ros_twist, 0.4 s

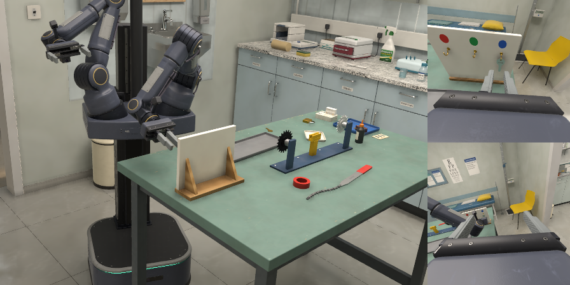R 253 -284 360, 96 27 -7, 26 -96 -12, 110. L 590 7 128, 88 36 -31, 38 -93 0, 22. Base. Camera 2004 -383 712, -87 33 -36, 33 94 6

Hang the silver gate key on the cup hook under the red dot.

right_twist: {linear: {x: 0.000, y: 0.000, z: 0.000}, angular: {x: 0.00, y: 0.00, z: 0.00}}
right_gripper: {position: 0.110}
left_twist: {linear: {x: 0.051, y: 0.014, z: -0.041}, angular: {x: 0.05, y: -0.15, z: -0.02}}
left_gripper: {position: 0.022}
cmd_vel: {linear: {x: 0.000, y: 0.000}, angular: {z: 0.000}}
